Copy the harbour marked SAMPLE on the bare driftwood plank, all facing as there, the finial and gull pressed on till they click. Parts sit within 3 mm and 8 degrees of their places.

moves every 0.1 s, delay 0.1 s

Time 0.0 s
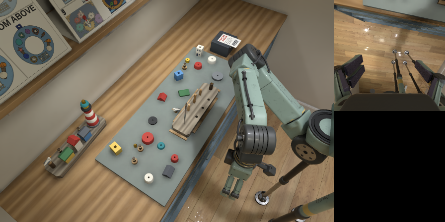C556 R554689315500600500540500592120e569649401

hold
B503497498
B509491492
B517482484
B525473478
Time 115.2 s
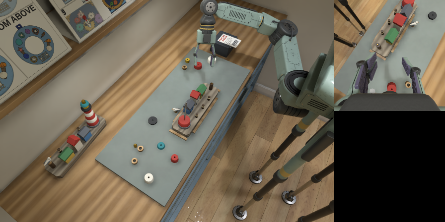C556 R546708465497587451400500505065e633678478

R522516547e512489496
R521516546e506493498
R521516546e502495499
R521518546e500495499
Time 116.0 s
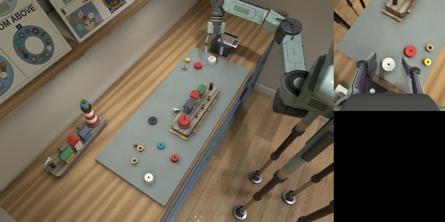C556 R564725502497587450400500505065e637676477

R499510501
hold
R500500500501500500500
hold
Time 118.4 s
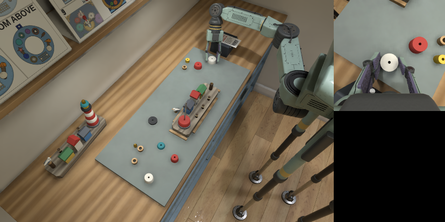C556 R564737502497587451400500505046e637682477

R499493499
R498485496
R494477484
R489472471e506484497
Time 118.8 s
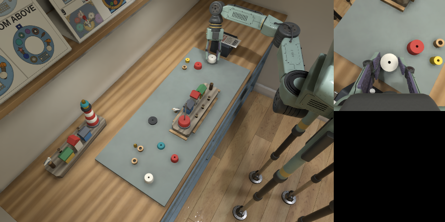C556 R563733501497588452400500505046e637681477

R484472460e504480497
R481475455e503484497
R481478453e500488498
R481478453e498488498
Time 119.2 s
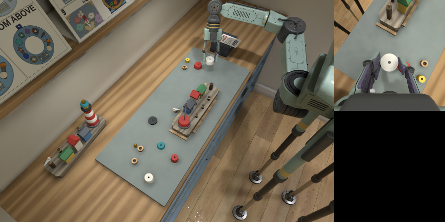C556 R556721483498588452400500505046e640674476

R481478453e496487498
R480477451e493485498
R480478452e489487499
R480478452e487487499
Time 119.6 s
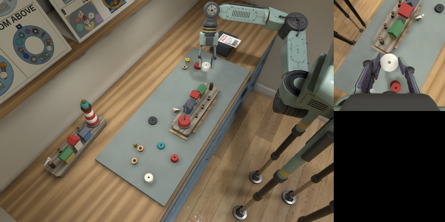C556 R548712463498588452400500505046e638668475

R480478452e485485498
R481478452e481494501
R481478452e477501503
R480478451
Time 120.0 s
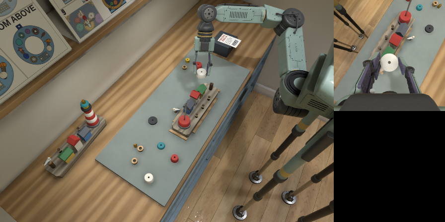C556 R540702442498588452400500505046e632662474

R480479453e470499501
R480479453e467500500
R480478452e462504500
R480478451e462497496
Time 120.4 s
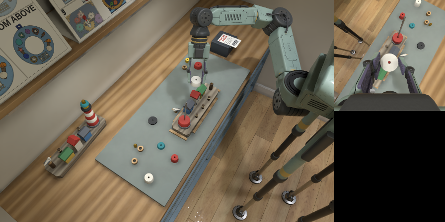C556 R531693421498588452400500505046e619661475

R481478452e460495493
R481480453e459496491
R483488459
R487497467e472503493
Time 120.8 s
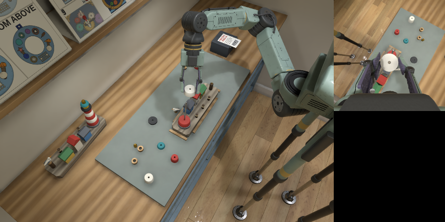C556 R523684401498588452400500505046e601660472

R493506481e480515499
R497512494
R499510500
hold
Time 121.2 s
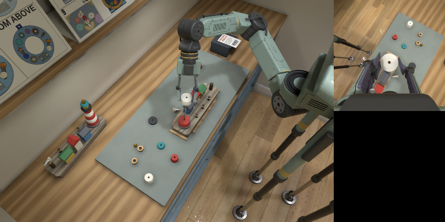C556 R520687394498587451400500505046e592663470

hold
hold
R500501500
R500503499
R500505499
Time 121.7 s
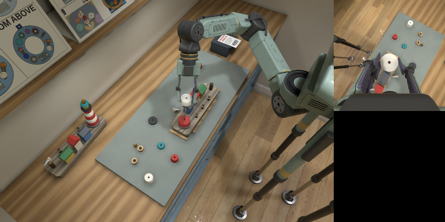C556 R520688394498587451400500505046e592664471

R500505500
R500504500
R500504500
R500504500
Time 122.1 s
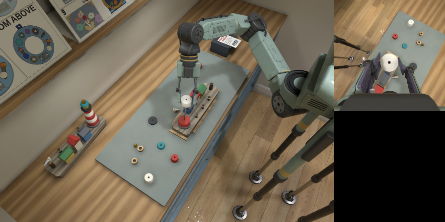C556 R520690393498587451400500505046e592665471

R500504500
R500503500
R500502500
hold
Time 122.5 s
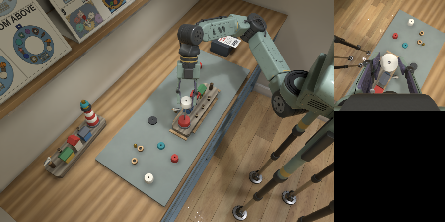C556 R520691393498587451400500505046e592666471

hold
R500505500
R500512500
R500522500e503509503
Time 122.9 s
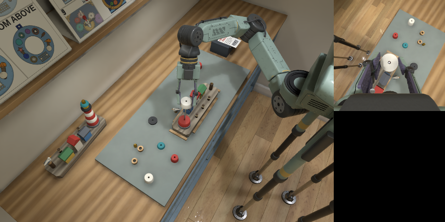C556 R520693393498587451400500505046e592667471

R500529500e504511504
R500532500e503514504
R500531500e503515504
R500531500e503516504
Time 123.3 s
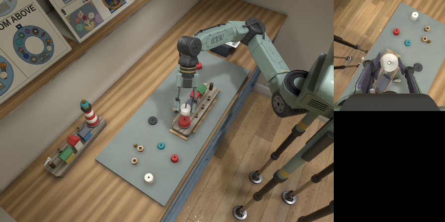C556 R520705393498587451400500505046e594672473

R500531500e502515503
R500527500e501513502
R500523500e502510502
R500515500
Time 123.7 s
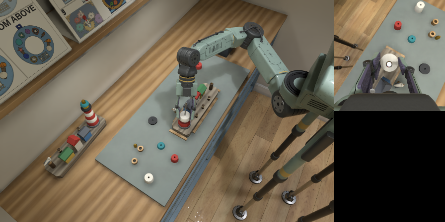C556 R520718393498587451400500505046e594679474

R500509500500500500511
R500504500
hold
hold
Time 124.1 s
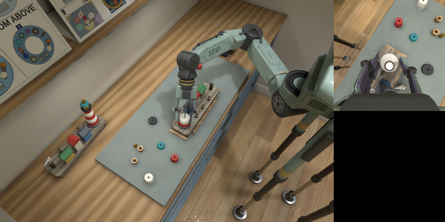C556 R520721393498587451400500505057e595681475

hold
hold
R500494504
R500487507
R501478512
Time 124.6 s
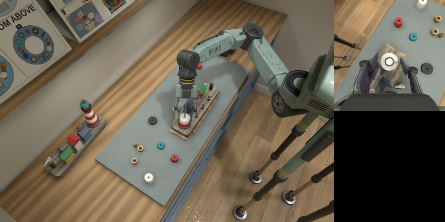C556 R520720394498587451400500505057e595681475

R501473517501501500503e509486501
R503469527503503500503e514481501
R505469535505505499500e518479501
R508478543506506499500e524482502
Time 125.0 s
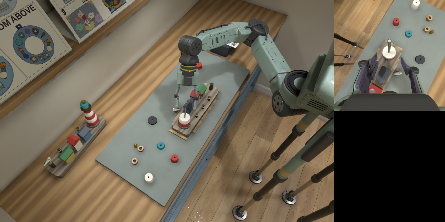C556 R521708404496589454400500508060e599675475

R510490548507507499500e527486502
R512501551508508498500e530493503
R513508551508509498500e528496502
R513512551509509498500e528499502
